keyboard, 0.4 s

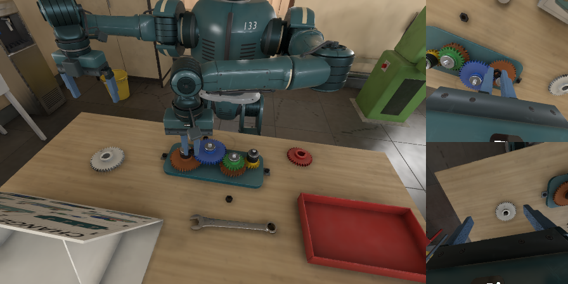R -325 320 514, 0 100 0, 99 0 -15, 110. L -47 401 383, 0 100 1, -100 0 1, 16. Base. Camera 502, 2 69 72, 100 -3 0

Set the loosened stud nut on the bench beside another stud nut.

L> d27 f23 s47 e43 x6
